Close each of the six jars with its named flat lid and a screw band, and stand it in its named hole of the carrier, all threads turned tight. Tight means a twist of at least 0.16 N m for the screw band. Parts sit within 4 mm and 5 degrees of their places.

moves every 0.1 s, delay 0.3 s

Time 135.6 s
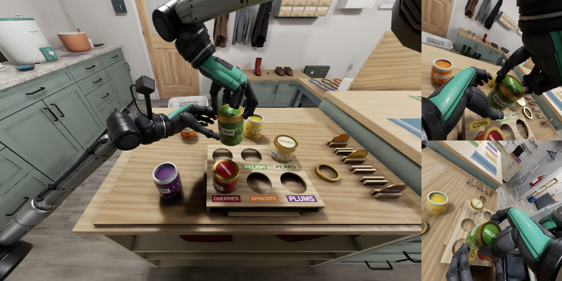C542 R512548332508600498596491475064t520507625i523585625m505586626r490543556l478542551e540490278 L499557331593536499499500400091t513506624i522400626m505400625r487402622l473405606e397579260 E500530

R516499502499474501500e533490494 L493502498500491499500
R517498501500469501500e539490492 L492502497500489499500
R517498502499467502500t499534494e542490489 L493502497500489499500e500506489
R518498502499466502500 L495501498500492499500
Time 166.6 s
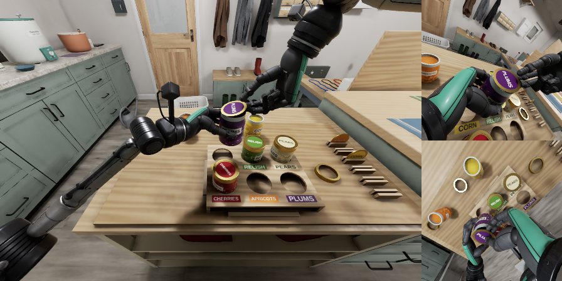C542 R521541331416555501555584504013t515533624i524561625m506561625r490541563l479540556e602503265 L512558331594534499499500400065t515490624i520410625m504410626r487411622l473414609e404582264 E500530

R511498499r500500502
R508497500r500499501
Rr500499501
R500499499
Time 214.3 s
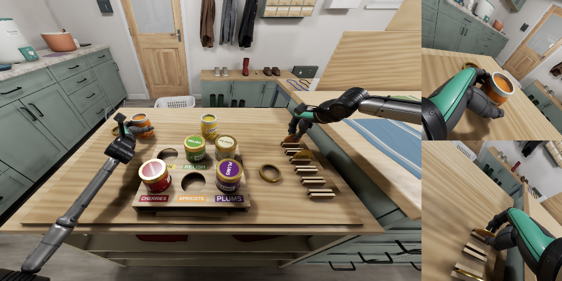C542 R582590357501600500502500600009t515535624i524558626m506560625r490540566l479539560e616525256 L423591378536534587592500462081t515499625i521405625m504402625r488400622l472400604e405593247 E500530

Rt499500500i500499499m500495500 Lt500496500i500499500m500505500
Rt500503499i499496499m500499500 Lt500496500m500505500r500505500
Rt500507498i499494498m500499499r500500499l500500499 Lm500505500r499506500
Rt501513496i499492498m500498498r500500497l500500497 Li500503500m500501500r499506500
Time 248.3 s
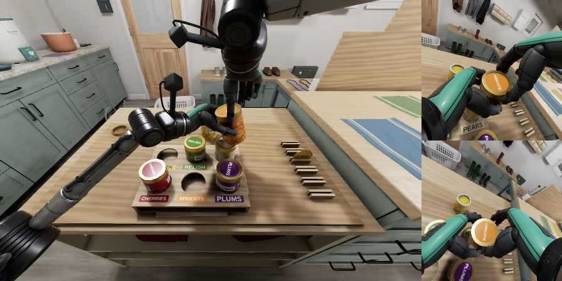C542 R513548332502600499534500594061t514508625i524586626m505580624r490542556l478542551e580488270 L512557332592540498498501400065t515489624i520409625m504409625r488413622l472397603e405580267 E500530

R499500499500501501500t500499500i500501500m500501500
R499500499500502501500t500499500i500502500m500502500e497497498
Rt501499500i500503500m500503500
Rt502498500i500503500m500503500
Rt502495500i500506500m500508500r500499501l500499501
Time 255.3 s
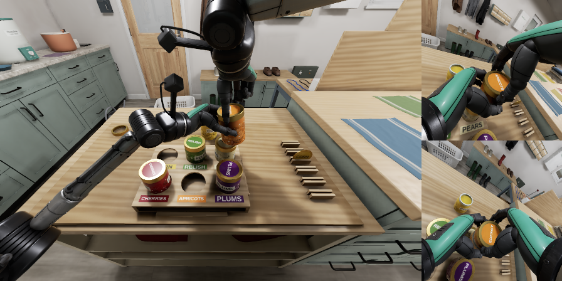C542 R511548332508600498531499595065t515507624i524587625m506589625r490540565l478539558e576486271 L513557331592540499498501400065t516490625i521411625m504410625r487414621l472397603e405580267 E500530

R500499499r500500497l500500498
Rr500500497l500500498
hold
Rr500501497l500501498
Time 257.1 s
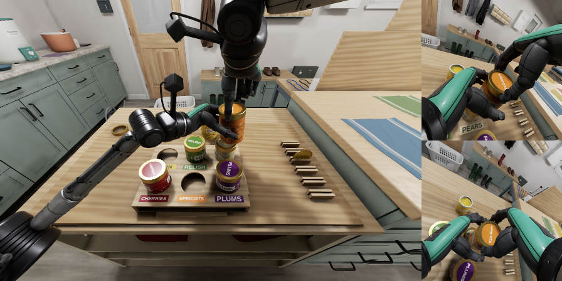C542 R512546331499600500532501595065t515507625i524586626m506588626r490542556l478542551e581487269 L513557331592539499498501400091t515506624i521400625m504399625r488402621l472396602e405580267 E500530

hold
hold
Lt500496500i500502500m500503500r500503500l500502501
L501499500t500494500i500505500m500505500r500505500l500504502
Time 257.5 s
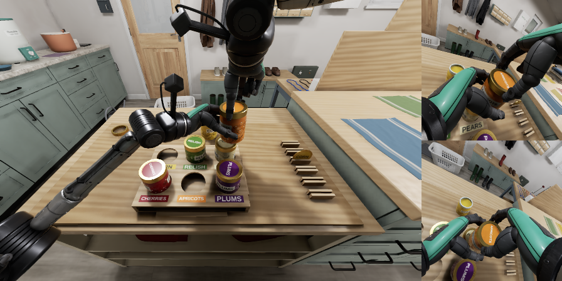C542 R512545331497600500532501595065t515507625i524586626m506588626r490542556l478542551e583488269 L513557331592539499498501400086t515504624i521403625m504403625r488402621l472397603e405580267 E500530

Lt499494500m500505500r500506500l500504502
L501499500t499494500i500504500m500505500r500506500l500505502
L501500500t500494500i500504500m500505500r500506500l499505502
Lt500494500i500505500m500505500r500505500l499505502
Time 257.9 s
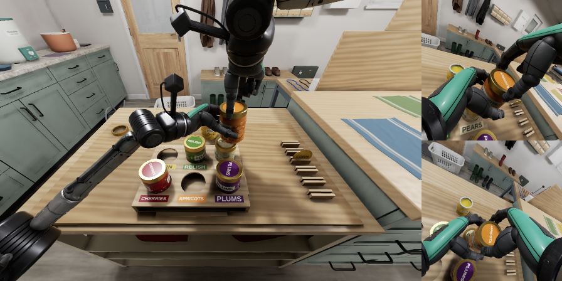C542 R512545331497600500532501595065t515507625i524586626m506588626r490542556l478542551e583488269 L513557331592539499498501400080t516500624i521405626m504405625r488404621l473400605e405580267 E500530

Lt500499500m500505500r500505500l499506501
Li500505500m501500500r500505500l500504500
L501499499t500492500i500503500m500501500r500503500l500502500
L501499499t501478499i500508500m500504500l499499499
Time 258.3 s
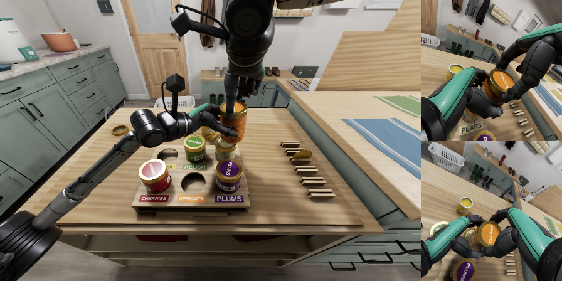C542 R512545331497600500532501595065t515507625i524586626m506588626r490542556l478542551e583488269 L513557332592539499498501400069t515495624i521410625m504411625r488412621l473410609e406580267 E500530

Lt502466496i500513500m500508499r500503500l499497498
Lt502466495i500516500m500509499r500504500
Lt502466494i500517499m500511499r500505500l499498498
hold
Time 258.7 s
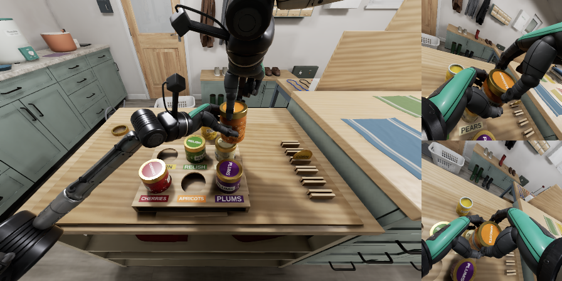C542 R512545331497600500532501595064t515507625i524586626m506588626r490542556l478542551e583488269 L513557331592539499498501400067t515494624i521412625m504411625r488414621l474418611e406581267 E500530

R500498499501501500500t501532495i498483498m500484497r500501499
R500498499501506500500t501528496i498485499m500486498
R500498499501511500500t501526497i499486499m500487498
R499498499502516500500t501524497i499487499e483491501
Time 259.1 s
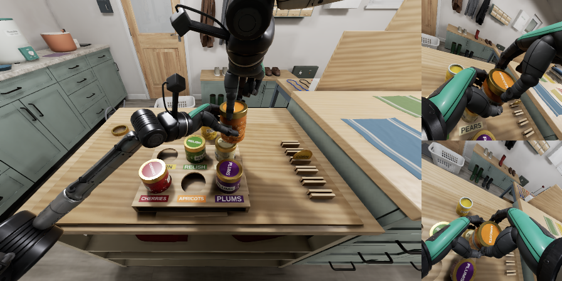C542 R512545331497600500532501595065t515507625i524586626m506588626r490542556l478542551e583488269 L513557331592539499498501400065t516492624i521412626m504412625r488414621l473417610e406581267 E500530

R499499499503519499500t503523498i499488499m500488498
R499498499502519499500i498488499
R500499500502515500500t506522498i498489499
R500498500501509500500t508522498
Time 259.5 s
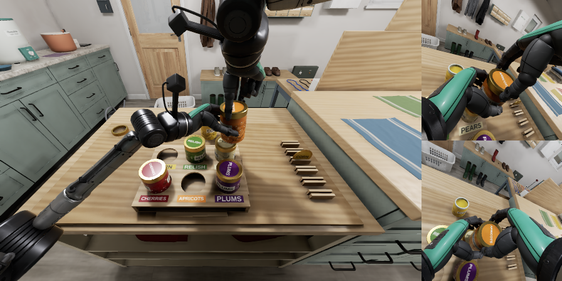C542 R512546332497600503544499590065t513507624i524586626m507588626r490543556l478542551e579486269 L513557331592540499498501400065t515492624i521413626m504412625r488414621l472416609e406581267 E500530

Rt511522498i497490499m499489498
hold
R500498499500502500500t512522498
Rt513522499
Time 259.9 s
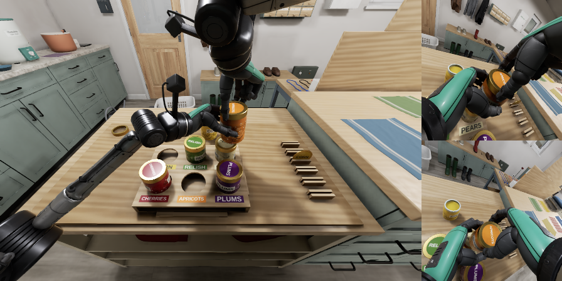C542 R512546332498600506561497579065t509507624i525585625m507588626r490543556l478542551e573485270 L514557331592539498497501400065t513492624i521413626m504411626r488413622l472416609e406580267 E500530

Rt513526498i497489499m499487498 Lt504475497i499513499m500509499r500504500
Rt513534495i497484499m498483497 L499500500t501491500i500504500m500503500r500501500
R501498499501503500500t513535495 Lt500501500i500499500m500499500r500499500
Rt512535494 Lt500501500i500499500m500499500r500499500l500498500
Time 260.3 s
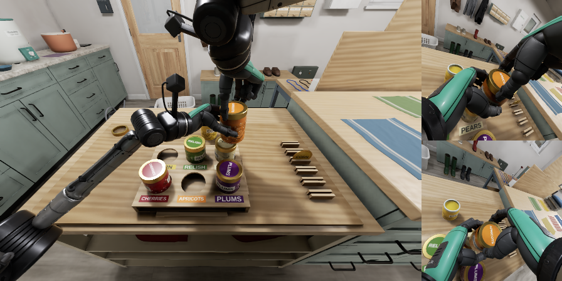C542 R512546332498600505562497579065t510506624i525585625m507588625r490543556l478542551e573485271 L513557331592539497497501400065t513492624i521413626m504411626r488413622l472416609e406580267 E500530

Rt507536494 L497499499t501501500i500498500m500498500r500499500l500497500
R500498500t500535494i498483498 L492499499t501502500i500498500m500498500r500498500
Rt497534494m501486497 L484499499t501507500i500494500m500495500r500495500l501496500
L474499499t501512500i499489500m500490500r500489500l500491497
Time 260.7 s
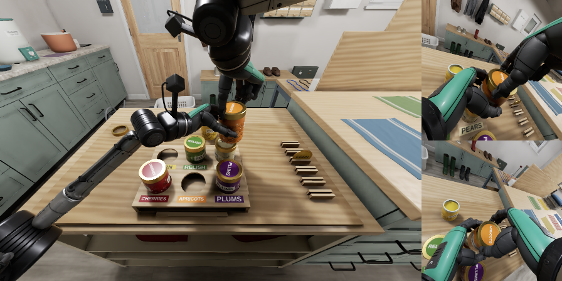C542 R512546332498600506563496578064t521507625i523585626m505586626r490543556l478542551e573484271 L513557332592540498497501400068t513494624i522411626m504410626r488411622l472415609e406580267 E500530

R500497499500499500500t496534494 L466499499t501515499i499485498m500486499r500487500l500488495
R504494500500498500500 L461499499t501512498i499490498r500491500l500489495
R509489501500497499500 L463499500t501507499i500496499r500493500
R517483501499494499500t498534494i499483498m501484497 L475499505500498500500m500498500l499493497
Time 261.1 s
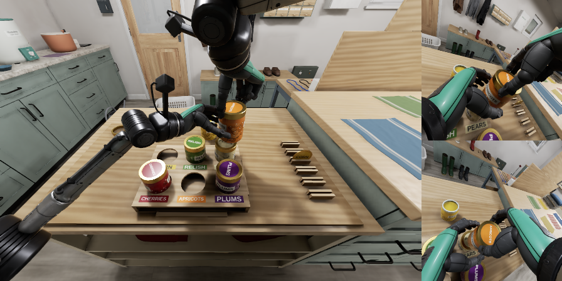C542 R512546332498600506563496577064t521507625i522586625m505586625r490543556l478542551e572484271 L507557332592540499498501400081t514500624i522404626m504404626r488405622l473409608e401579264 E500530

R520479499499490499500 L488500511500495499500l499496498
R508482491499485499500e525507493 L494501520500492498500
R490488481499482499500 L493502527500489498500
R473499476498483499500t499534494i499483499 L490502531500487497500
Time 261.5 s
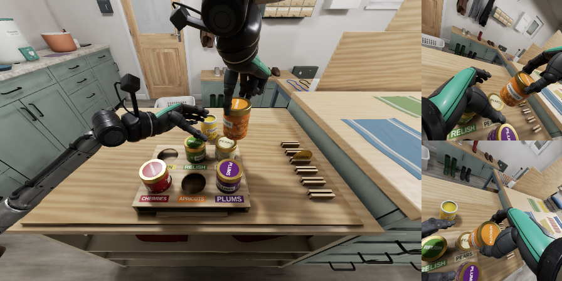C542 R516542332499600505560496580064t518507625i523586625m505587625r490543556l478542551e577485269 L493557333592539500499501400096t515513623i521394624m504394625r487394622l472398604e391575257 E500530

R464507476499487499500 L490501530500487497500
R460513477499490499500 L492501523500490498500
R460513478499491499500e477496508 L495500516500493499500e506502505
R461513477499491500500e475495507 L498500508
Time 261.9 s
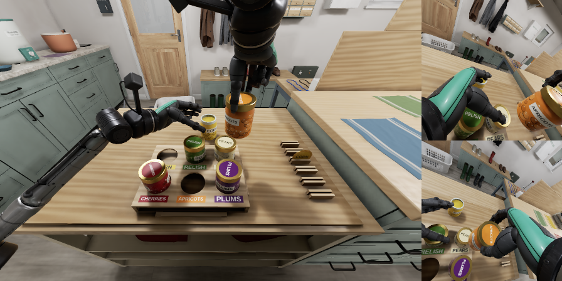C542 R513538326499600503540497592064t516507625i523586625m506587625r490543556l478542551e583486267 L490558344592537513513501401096t515513623i521394624m504393625r487393622l472396602e394577258 E500530

R462512477499491500500e476496506
R466511479499491500500e477498506
R471510483499492500500e479500505
R478507487499494500500
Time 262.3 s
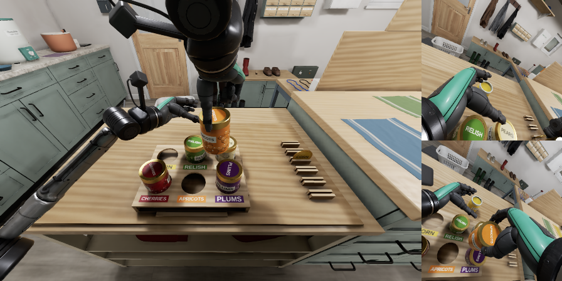C542 R497544317500600502526498596064t514508624i524586625m506588626r490543556l478542551e573485270 L488558352591535522524500403096t515513623i521394624m504393625r487393622l472396602e397579260 E500530

R485504491
R493500495500498500500
hold
hold
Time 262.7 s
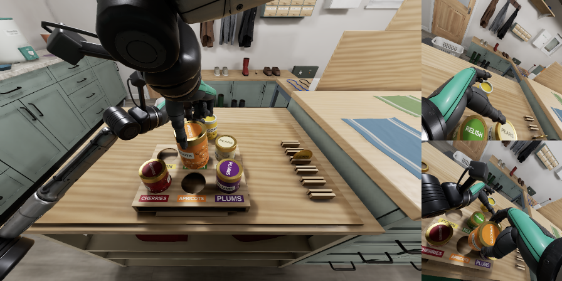C542 R485548310500600500516500599064t514508624i524586625m506588626r490543556l478542551e565484273 L488558351591535522524500403096t515513623i521394624m504393625r487393622l472396602e397579261 E500530

hold
hold
hold
R500506499500500501500
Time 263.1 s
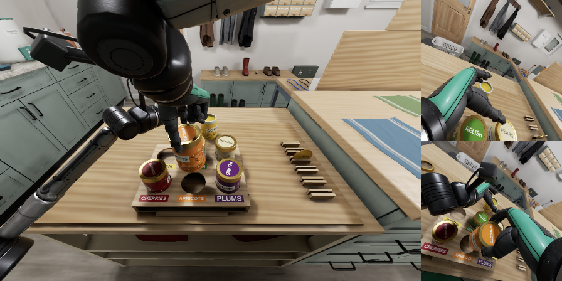C542 R483549309500600500514500599064t514508624i524586625m506588626r490543556l478542551e563484273 L488558351591535522524500403096t515513623i521394624m504393625r487393622l472396602e397579261 E500530

R501514498
R502526497500500502500
R502534497500500503500e499508508
R501537497e496508508
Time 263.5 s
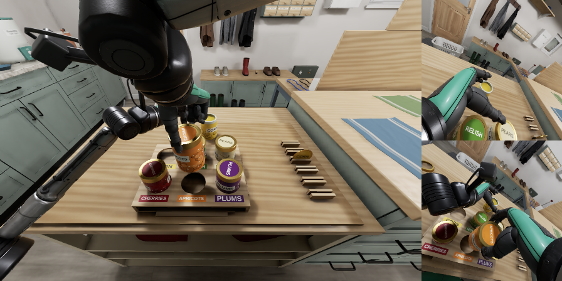C542 R483550309500600500514500599064t514508624i524586625m506588626r490543556l478542551e564484273 L488558351591535522524500403096t515513623i521394624m504393625r487393622l472396602e397579261 E500530

R501534498e493508508
R501527499e494509508
R500520500e495507506
R500518500e494506505
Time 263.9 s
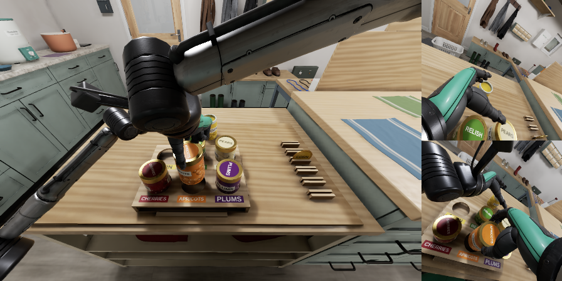C542 R483564308496600500514500599064t514508624i524586625m506588626r490543556l478542551e563488277 L488558352591535522524500403096t515513623i521394624m504393625r487393622l472396602e397579260 E500530

R500519499e494506505
R500516500e494506505
R500514500e495505504
R500507500
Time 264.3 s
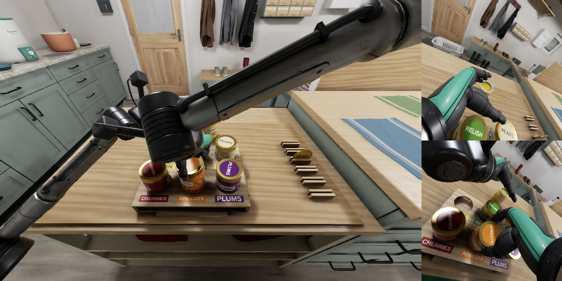C542 R484574307497600500514500599064t514508624i524586625m506588626r490543556l478542551e561491280 L488558351591535522524500403096t515513623i521394624m504393625r487393622l472396602e397579260 E500530

R500503499t503533494
hold
hold
R500503499t504525497i499487499m500486498
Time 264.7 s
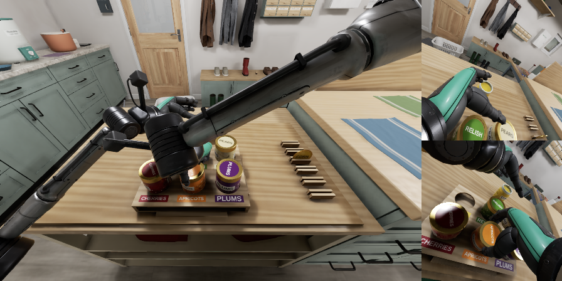C542 R484579308496600500514500599064t513508624i524586625m506588626r490543556l478542551e559493281 L488558351591535522524500403096t515513623i521394624m504393625r487393622l472396602e397579261 E500530

R500503499500501500500t501509500i500495500m500495500
Rt500499500i500501500m500501500
R499502498t500499500m500501500
R499497498t500498500i500502500m500502500
R500488498t500498500i500502500m500501500
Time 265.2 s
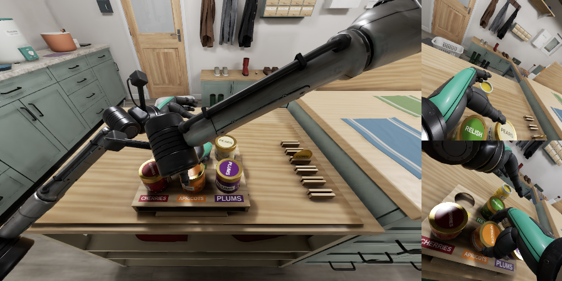C542 R484579308496600500515500599066t513507624i524586625m506589626r490543556l478542551e559493281 L488558351591535522524500403096t515513623i521394624m504393625r487393622l472396602e397579261 E500530

R501478499t501494500i500505500m500505500r500499501l500499501
R501473499t502492500i500509500m500509500r500497503
R500476500500499500500i500506500m500508499r500500505l500499504
R500482500t501497500i500502500m500502499r500499504l501499504e505493494
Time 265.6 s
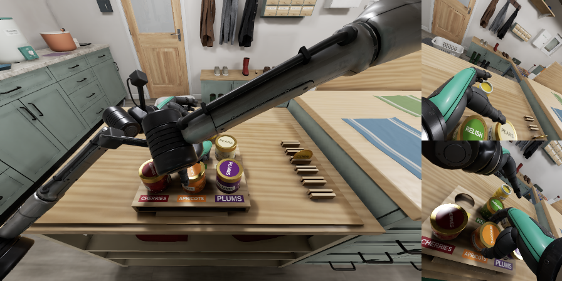C542 R484577307496600500515500599071t512505624i524589625m506592626r490543556l478542551e559492281 L488558351591535522524500403096t515513623i521394624m504393625r487393622l472396602e397579260 E500530

R500490500t501500500m500497500r500500507l501499506e502495496
Rm500496500e500497498
Rl501499504
Rr500500502l500500502
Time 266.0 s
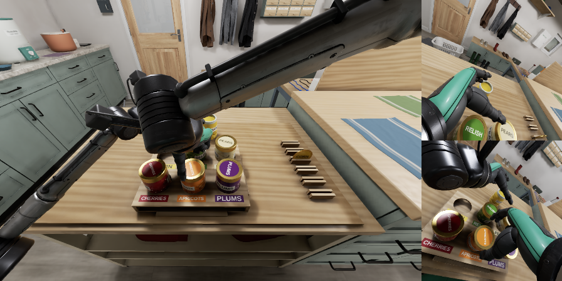C542 R484568308496600500514500599085t514497624i524596625m506599625r490541561l478540555e562490278 L488558351591535522524500403096t515513623i521394624m504393625r487393622l472396602e397579261 E500530

R501500500t500504500i500497500m500497500 L500500501
R507500501t500510500i500492500m500492500 L498501506500502500500
R516500503t500513500i500488500m500488500 L496504512500505500500
R529499506500499501500t500513500i500488500m500488500 L492508522500509500500
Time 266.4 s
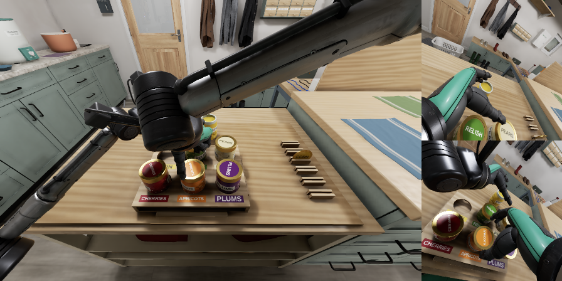C542 R484568308496600500514500599082t515498624i524595625m506596625r490540566l479539559e562489278 L488558352591535522524500403096t515513623i521394624m504393625r487393622l472396602e397579261 E500530

R540499508500498502500t500512500i500488500m500488500 L489511531499512500500
R552500509500498502500t500511500i500488500m500488500e556508482 L486515540499515500500
R560500511500498502500t500510500i500488500m500488500e563512474 L485518544500516500500
R564499512500498502500t500509500i500488500m500488500e566519467 L486520540500516499500
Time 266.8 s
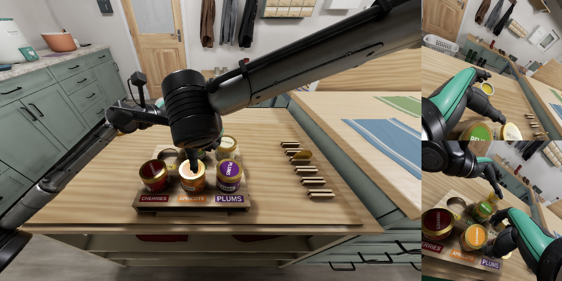C542 R492568309495600500513500599056t515512624i524582625m506583625r490540566l478539559e569490277 L486560358593535514515500401096t515513623i521394624m504393625r487393622l472396602e397576263 E500530

R566499511500498502500t500508500i500495500m500495500e564527462 L490519532501514499500
R566500511500498502500t500502500i500496500m500495500e562541459 L493516522501511500500
R565499511500498502500t500503500m500498500e556549456 L495510514501507500500
R565501511500498502500t500501500i500497500e546554454 L497507507
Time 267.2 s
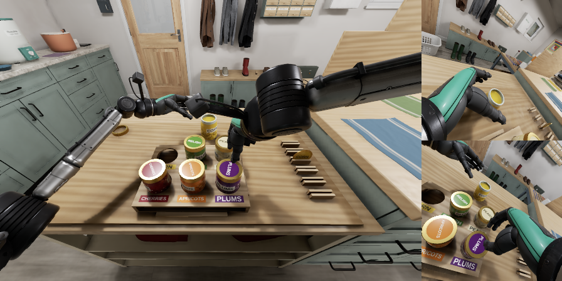C542 R516568313492600500510501600029t515524624i524568626m506568625r490540566l478539559e594495266 L480568374594534492492499400096t515513623i521394624m504393625r487393622l472396602e405572274 E500530

R565499511t501506499i499496499m500497499r500500498l501500499e535549453
R565502511500499501500t500501500i500499500m500499500r500499500l501500500
R563504511500498502500i500501500m501500500r500500501
R560508510500498502500m500501500r500500501l500500501
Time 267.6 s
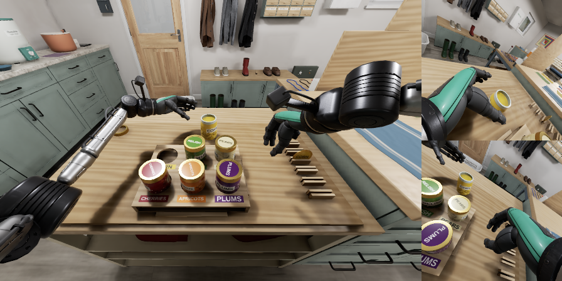C542 R543568318488599500506501600023t515527624i524565626m506566625r490540566l478539559e617514248 L478572379593533484483500401096t515513623i521394624m504393625r487393622l472396602e414570281 E500530

R557510510501498501500m500501500
R550512509501498501500
R543512507500498501500
R532510505
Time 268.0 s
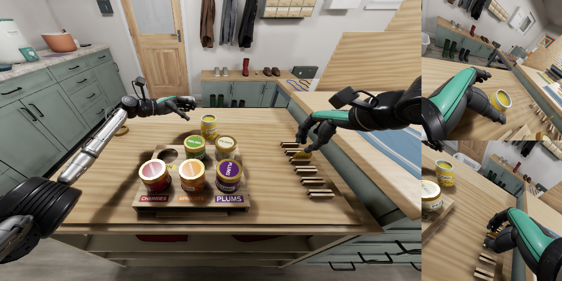C542 R568570322484599500504501600022t515528624i524565625m506565625r490540566l479539559e625531231 L478572379593534485484500401096t515513623i521394624m504393625r487393622l472396602e414570281 E500530

R521507504
R510503502500500500500
R503501500
hold
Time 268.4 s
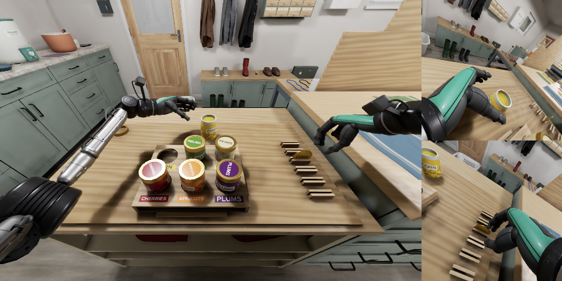C542 R584575325483599500501501600022t515528624i524565625m506565625r490540566l479539560e625537223 L478572379593534485484500401096t515513623i521394624m504393625r487393622l472396602e414570281 E500530

hold
R500499500
hold
R499501503 L502502499
R498505508 L506506499
